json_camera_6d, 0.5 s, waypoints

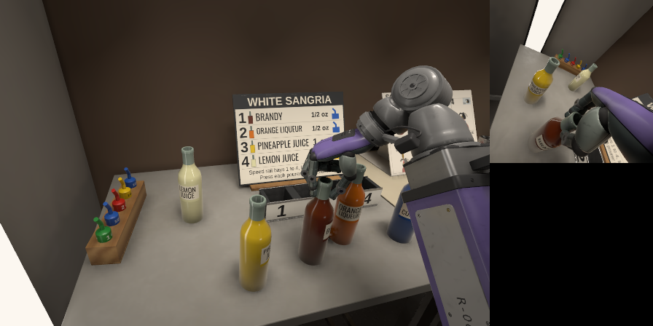R 155 55 517, -3 88 47, -93 -20 31, 21, tips 15 29 122, 23 65 123, 6 65 122, -9 30 75, -17 31 66. Base. Camera 466, 3 -88 -46
{"arm": {"position": [0.155, 0.055, 0.517], "rotation": [-0.368, 0.425, -0.827, -0.929, -0.195, 0.313], "gripper": 0.021, "thumb": [0.015, 0.029, 0.122], "index": [0.023, 0.065, 0.123], "middle": [0.006, 0.065, 0.122], "ring": [-0.009, 0.030, 0.075], "little": [-0.017, 0.031, 0.066]}, "base": [0.000, 0.000, 0.000]}

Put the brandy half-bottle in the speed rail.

{"arm": {"position": [0.151, 0.010, 0.509], "rotation": [-0.486, 0.396, -0.779, -0.874, -0.247, 0.419], "gripper": 0.005, "thumb": [0.019, 0.058, 0.109], "index": [0.022, 0.048, 0.118], "middle": [0.005, 0.052, 0.117], "ring": [-0.008, 0.028, 0.068], "little": [-0.016, 0.030, 0.059]}, "base": [0.000, 0.000, 0.000]}
